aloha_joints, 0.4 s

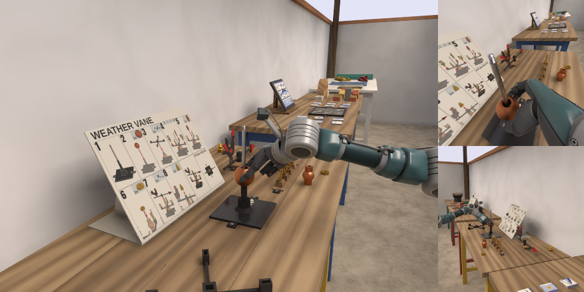R joints 61 14 -51 71 6 -77 117, 780 -58 116, 59 35 -73, 48 -88 -3, 49, tips 15 15 124, 24 80 125, 6 80 126, -10 43 56, -22 42 51. Torso joints 609. Base. Camera 274 556 429, 68 -68 -28, -71 -70 -2
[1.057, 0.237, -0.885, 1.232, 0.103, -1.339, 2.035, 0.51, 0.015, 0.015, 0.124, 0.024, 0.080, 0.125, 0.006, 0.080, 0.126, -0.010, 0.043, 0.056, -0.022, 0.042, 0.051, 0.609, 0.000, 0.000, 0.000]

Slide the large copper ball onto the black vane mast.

[1.004, 0.228, -0.894, 1.199, 0.059, -1.277, 2.066, 0.36, 0.017, 0.037, 0.119, 0.023, 0.069, 0.124, 0.006, 0.068, 0.123, -0.010, 0.043, 0.056, -0.021, 0.041, 0.052, 0.609, 0.000, 0.000, 0.000]
